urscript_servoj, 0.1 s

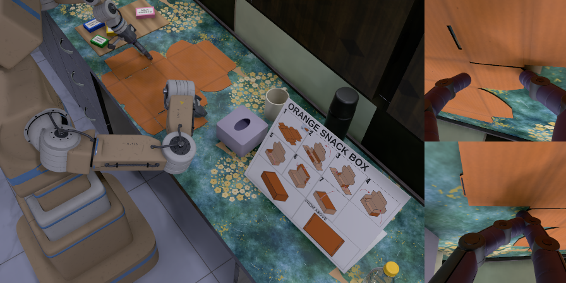R joints 75 32 -73 98 -71 -40 46, 536 -182 823, 57 14 -81, -11 99 10, 0, tips 0 24 137, 0 32 157. L joints 75 39 -68 96 -71 -22 45, 518 196 829, 42 -29 -86, 9 96 -28, 52, tips 0 34 146, 0 -34 146. Torso joints 411. Base. Camera -32 -1018 2006, 35 49 -80, 81 -58 0
servoj([1.3018, 0.5635, -1.2657, 1.7073, -1.2311, -0.6933, 0.8065]) # right
rq_move(255) # right
set_thumb([0.000, 0.024, 0.137]) # right
set_index([0.000, 0.032, 0.157]) # right
servoj([1.3079, 0.6726, -1.1894, 1.6683, -1.2334, -0.3835, 0.7834]) # left
rq_move(150) # left
set_thumb([0.000, 0.034, 0.146]) # left
set_index([0.000, -0.034, 0.146]) # left
set_torso([0.411])
set_base([0.000, 0.000, 0.0000])

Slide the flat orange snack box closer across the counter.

servoj([1.3014, 0.6006, -1.2816, 1.8163, -1.2916, -0.7133, 0.9195]) # right
set_thumb([0.000, 0.033, 0.130]) # right
set_index([0.000, 0.012, 0.154]) # right
servoj([1.2859, 0.6811, -1.1874, 1.7482, -1.2443, -0.4038, 0.8384]) # left
rq_move(146) # left
set_thumb([0.000, 0.035, 0.146]) # left
set_index([0.000, -0.035, 0.147]) # left
set_base([0.000, 0.000, -0.0001])
